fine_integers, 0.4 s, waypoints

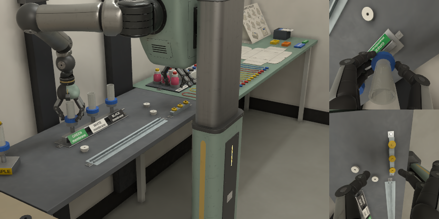R 314 -383 139, -2 0 -100, -100 0 2, 66, tips 0 -43 145, 23 103 129, 0 41 146, -23 102 129. L 500 140 109, 0 0 -100, 77 64 0, 51, tips 0 33 144, 23 -26 146, 0 -36 147, -23 -29 146. Base. Camera -738 1305 806, 51 -77 -38, -84 -55 -1
31382,-38338,13892,22137,-22128,-269,6590,0,-4281,14496,2303,10302,12871,0,4079,14610,-2303,10227,12911,49996,13998,10928,13371,28410,60,5102,0,3318,14442,2303,-2624,14588,0,-3554,14676,-2303,-2904,14611,0,0,0

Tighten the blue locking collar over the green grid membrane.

31382,-38372,13904,22134,-22119,-248,6570,0,-4221,14494,2303,10323,12839,0,4114,14612,-2303,10234,12903,50056,13910,11000,24229,20000,41,3617,0,1258,13903,2303,-2172,14507,0,-1775,14348,-2303,-2074,14381,3,-7,0
